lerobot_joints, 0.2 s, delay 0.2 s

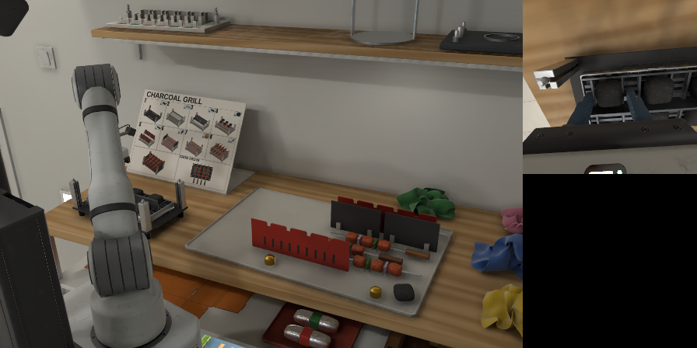R joints -54 41 81 0 58 49, 425 508 938, 0 0 -100, 11 -99 1, 52. Torso joints 480. Base. Camera -457 -775 1638, 71 57 -42, 61 -79 -3
{"j1.pos": -54.5, "j2.pos": 41.1, "j3.pos": 81.1, "j4.pos": -0.4, "j5.pos": 57.9, "j6.pos": 48.5, "grip.pos": 48, "t1.pos": 480.0, "forward.pos": 0.0, "left.pos": 0.0, "turn_left.pos": 0.0}

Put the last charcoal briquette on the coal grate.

{"j1.pos": -50.1, "j2.pos": 31.4, "j3.pos": 89.9, "j4.pos": -0.4, "j5.pos": 58.7, "j6.pos": 42.1, "grip.pos": 57, "t1.pos": 480.0, "forward.pos": -0.1, "left.pos": 0.0, "turn_left.pos": 0.0}
